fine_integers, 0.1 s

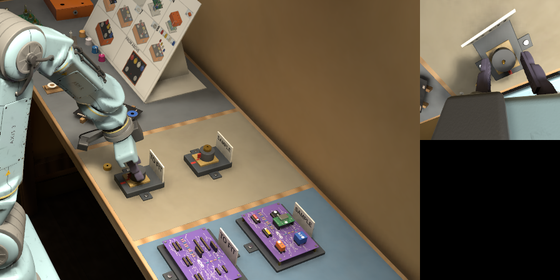R 407 90 53, 38 -14 -91, -32 -95 1, 45. Camera -133 -1016 1057, 44 67 -60, 87 -49 9
40665,9019,5296,29626,-4846,6307,4468

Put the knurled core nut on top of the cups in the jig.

40448,9471,6850,29947,-4175,6061,4468
